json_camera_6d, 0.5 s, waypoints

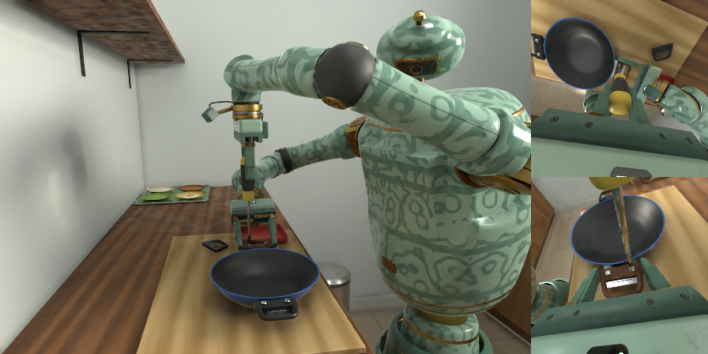R -20 158 832, 14 71 -69, -99 5 -15, 71. L -38 -10 790, 2 98 21, -21 -20 96, 29. Base. Camera 384, -1 -98 -19
{"right": {"position": [-0.020, 0.158, 0.832], "rotation": [0.073, -0.698, -0.713, -0.987, 0.050, -0.150], "gripper": 0.071}, "left": {"position": [-0.038, -0.010, 0.790], "rotation": [-0.977, 0.067, -0.201, -0.211, -0.203, 0.956], "gripper": 0.029}, "base": [0.000, 0.000, 0.000]}

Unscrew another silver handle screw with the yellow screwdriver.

{"right": {"position": [-0.020, 0.158, 0.832], "rotation": [0.074, -0.698, -0.713, -0.988, 0.048, -0.150], "gripper": 0.061}, "left": {"position": [-0.040, -0.008, 0.786], "rotation": [-0.594, -0.152, 0.790, 0.804, -0.148, 0.576], "gripper": 0.000}, "base": [0.000, 0.000, 0.000]}
